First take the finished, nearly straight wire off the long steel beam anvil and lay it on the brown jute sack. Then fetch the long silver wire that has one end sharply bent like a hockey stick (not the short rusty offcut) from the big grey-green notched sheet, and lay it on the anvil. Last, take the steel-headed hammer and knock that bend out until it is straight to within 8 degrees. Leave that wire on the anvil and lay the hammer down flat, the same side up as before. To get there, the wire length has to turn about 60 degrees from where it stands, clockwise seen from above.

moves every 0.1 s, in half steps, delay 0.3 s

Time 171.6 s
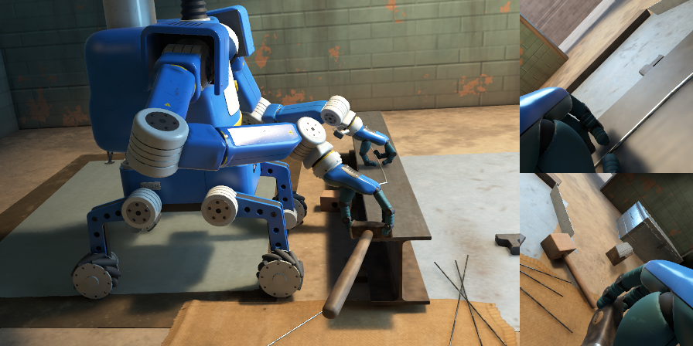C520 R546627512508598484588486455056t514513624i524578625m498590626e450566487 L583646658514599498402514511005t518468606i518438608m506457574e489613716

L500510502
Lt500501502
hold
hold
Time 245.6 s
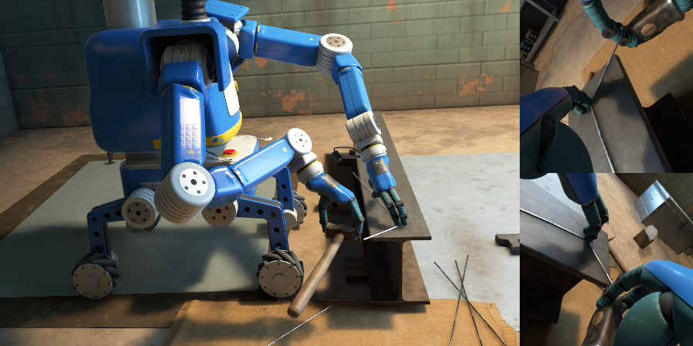C520 R537644546501600495585497447056t513512624i525577625m499589626e456597502 L570646570520598507484496599096t515536606i520370606m504370608e550560664

L498508500i502502502
L496514503
L496520503
L497524505
L497526505i503503502
L497530507i504504503
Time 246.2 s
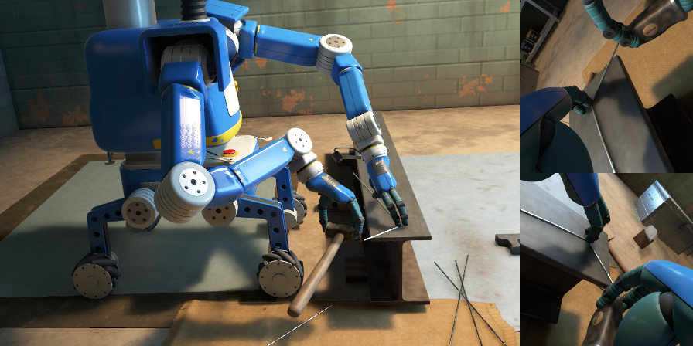C520 R537644546501600495585496447056t513512624i525577625m499589626e456597502 L570646569520598506484497599096t515536606i520370607m504370608e550560664

L497534507i504505504
L498536509i504507505
L496540509t500499501i504508507
L496542509i504510508m501502503
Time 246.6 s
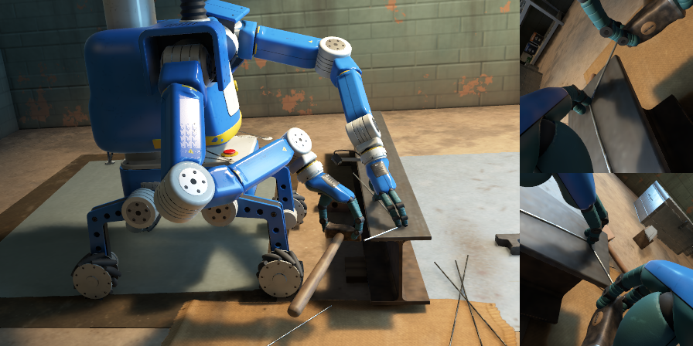C520 R537643547501600495585496447056t513512624i525577625m499589626e456597502 L570648569521598503484500599096t515536606i520367604m504369607e549562665

L496544511t501499502i504510508m501503504
L496546511t501498503i504511508m502504505
L496548511i504511508m502505505
Lt502498503i504512508m502506505
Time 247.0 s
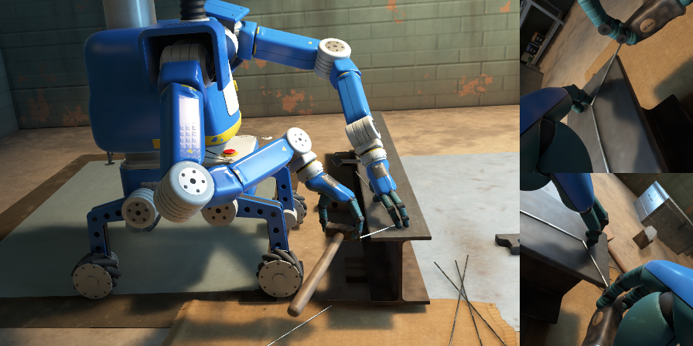C520 R537643547501600495585496447056t513512624i525577625m499589626e456596502 L570648569521598503483500599096t514537605i521366604m503367605e549563664

L494550511i504513508m502507505
Lt502497504i504513509m502507506
Li503514509m502508506
Lm503508506
Lt502496504i503514509m503509506
L494548511t502496505i503515510
L497536507m503510507
L500524498t502495505i503516510
L503510493i503516509m503510506
